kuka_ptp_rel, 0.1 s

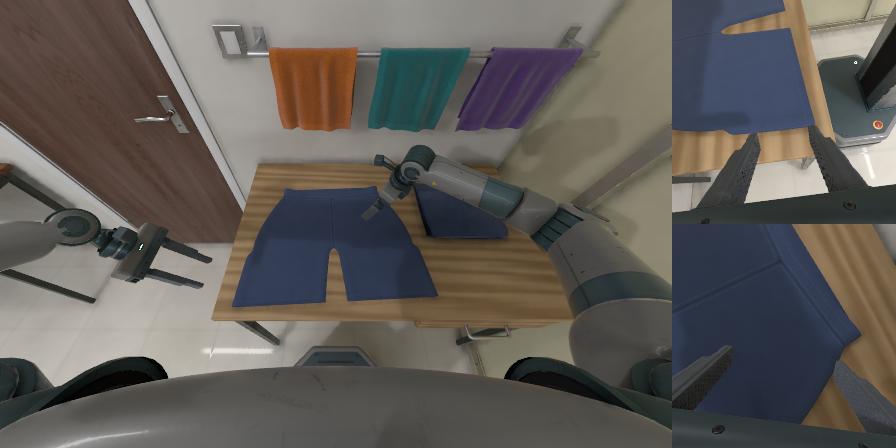R joints 57 38 -69 103 -123 74 5, 653 -142 871, 29 24 -93, 81 -58 10, 128. L joints 60 89 -88 122 111 -51 -74, 373 366 910, 0 -57 -82, -100 0 0, 62. Torso joints 768. Base. Head 0 55. Camera 127 1 1483, 58 0 -82, 0 -100 0

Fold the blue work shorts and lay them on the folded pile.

R: PTP_REL {A1 1.14, A2 -2.34, A3 -2.38, A4 -1.10, A5 -2.19, A6 -1.25, A7 5.82}
L: PTP_REL {A1 -0.04, A2 -0.03, A3 -0.04, A4 -0.01, A5 -0.04, A6 0.07, A7 -0.01}
